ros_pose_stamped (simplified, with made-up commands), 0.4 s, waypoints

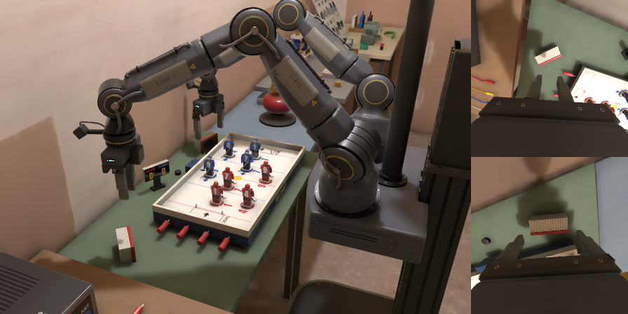R 589 -165 77, 0 0 -100, -26 -97 0, 107. L 523 408 183, 0 0 -100, 20 -98 0, 30. Base. Camera -46 1136 746, 34 -81 -47, -92 -38 0
right_pose: {position: {x: 0.5887, y: -0.1649, z: 0.0766}, orientation: {x: 0.991, y: -0.132, z: -0.002, w: 0.001}}
right_gripper: {position: 0.1075}
left_pose: {position: {x: 0.5235, y: 0.4084, z: 0.1825}, orientation: {x: 0.995, y: 0.100, z: -0.001, w: 0.001}}
left_gripper: {position: 0.0303}
base: {forward: 0.0000, left: 0.0000, turn_left: 0.000}

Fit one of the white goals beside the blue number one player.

right_pose: {position: {x: 0.5907, y: -0.1644, z: 0.0419}, orientation: {x: 0.991, y: -0.131, z: 0.001, w: 0.001}}
left_pose: {position: {x: 0.5235, y: 0.4085, z: 0.1824}, orientation: {x: 0.995, y: 0.100, z: -0.002, w: 0.001}}
